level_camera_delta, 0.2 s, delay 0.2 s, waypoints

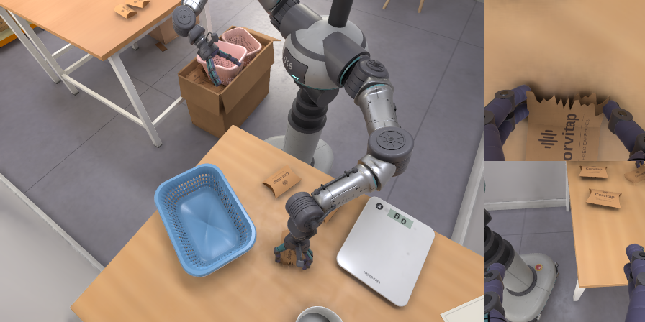R -56 515 608, 65 59 -48, -57 -4 -82, 83, tips 0 -50 96, 8 49 97, -8 49 97. L 99 685 133, -7 92 -39, -99 0 17, 52, tips 0 34 96, 8 -29 97, -8 -30 97. Camera 699, -3 85 52, 100 3 0

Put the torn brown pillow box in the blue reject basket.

R500500499 L498470501500499500485t500490500i500507500m500508500
